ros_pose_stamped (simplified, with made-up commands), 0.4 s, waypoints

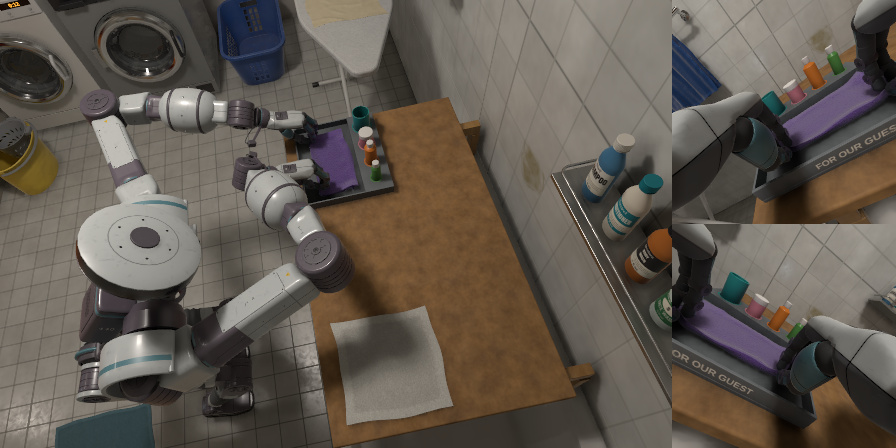R 590 350 40, 40 -1 -92, 92 1 40, 0, tips 22 52 151, 30 70 154, 6 70 153. L 590 551 39, 38 1 -92, -92 1 -38, 0, tips 22 -49 152, 31 -69 155, 6 -69 153. Base. Camera 634 -537 1268, -1 51 -86, 98 -18 -12
right_pose: {position: {x: 0.5901, y: 0.3502, z: 0.0402}, orientation: {x: 0.690, y: 0.694, z: 0.141, w: 0.149}}
right_gripper: {position: 0.0000}
right_thumb: {thumb_x: 0.0224, thumb_y: 0.0518, thumb_z: 0.1509}
right_index: {index_x: 0.0299, index_y: 0.0704, index_z: 0.1539}
right_middle: {middle_x: 0.0063, middle_y: 0.0701, middle_z: 0.1528}
left_pose: {position: {x: 0.5898, y: 0.5508, z: 0.0393}, orientation: {x: -0.691, y: 0.696, z: -0.134, w: 0.143}}
left_gripper: {position: 0.0000}
left_thumb: {thumb_x: 0.0218, thumb_y: -0.0492, thumb_z: 0.1519}
left_index: {index_x: 0.0307, index_y: -0.0691, index_z: 0.1550}
left_middle: {middle_x: 0.0056, middle_y: -0.0689, middle_z: 0.1535}
base: {forward: 0.0000, left: 0.0000, turn_left: 0.000}

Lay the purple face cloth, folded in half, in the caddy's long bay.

right_pose: {position: {x: 0.5934, y: 0.3496, z: 0.0624}, orientation: {x: 0.693, y: 0.697, z: 0.126, w: 0.135}}
right_gripper: {position: 0.0530}
right_thumb: {thumb_x: 0.0214, thumb_y: 0.0218, thumb_z: 0.1529}
right_index: {index_x: 0.0299, index_y: 0.0949, index_z: 0.1544}
right_middle: {middle_x: 0.0061, middle_y: 0.0943, middle_z: 0.1540}
left_pose: {position: {x: 0.5938, y: 0.5506, z: 0.0611}, orientation: {x: -0.697, y: 0.696, z: -0.119, w: 0.129}}
left_gripper: {position: 0.0534}
left_thumb: {thumb_x: 0.0217, thumb_y: -0.0201, thumb_z: 0.1534}
left_index: {index_x: 0.0297, index_y: -0.0940, index_z: 0.1544}
left_middle: {middle_x: 0.0055, middle_y: -0.0939, middle_z: 0.1546}
base: {forward: 0.0000, left: 0.0001, turn_left: 0.000}
